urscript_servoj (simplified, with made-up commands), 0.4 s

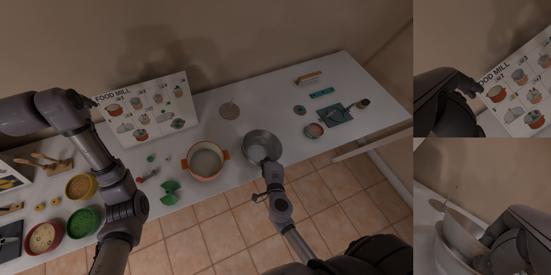R joints -43 9 109 -83 -26 101, 307 -332 85, 47 -22 -85, 77 -35 52, 0, tips 14 41 123, 21 52 126, 5 54 125, -11 40 62, -27 38 56. L joints 42 -6 102 -7 -106 -1, 602 236 362, 0 0 -100, -100 0 0, 96, tips 15 12 123, 26 -105 124, 5 -106 125, -16 -106 122, -40 -102 103. Torso joints 681. Base. Camera 216 -20 830, 38 -14 -92, -35 -94 0
right: servoj([-0.7443, 0.1623, 1.8992, -1.4438, -0.4532, 1.7618])
right: rq_move(255)
right: set_thumb([0.014, 0.041, 0.123])
right: set_index([0.021, 0.052, 0.126])
right: set_middle([0.005, 0.054, 0.125])
right: set_ring([-0.011, 0.040, 0.062])
right: set_little([-0.027, 0.038, 0.056])
left: servoj([0.7278, -0.1115, 1.7774, -0.1156, -1.8583, -0.0236])
left: rq_move(0)
left: set_thumb([0.015, 0.012, 0.123])
left: set_index([0.026, -0.105, 0.124])
left: set_middle([0.005, -0.106, 0.125])
left: set_ring([-0.016, -0.106, 0.122])
left: set_little([-0.040, -0.102, 0.103])
set_torso([0.681])
set_base([0.000, 0.000, 0.0000])

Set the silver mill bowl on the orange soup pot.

right: servoj([-0.7834, 0.1077, 2.0484, -1.5223, -0.5491, 1.7641])
right: set_thumb([0.019, 0.068, 0.109])
right: set_index([0.020, 0.036, 0.118])
right: set_middle([0.005, 0.039, 0.117])
right: set_ring([-0.011, 0.040, 0.058])
right: set_little([-0.027, 0.038, 0.053])
left: servoj([0.7280, -0.1108, 1.7768, -0.1153, -1.8574, -0.0237])
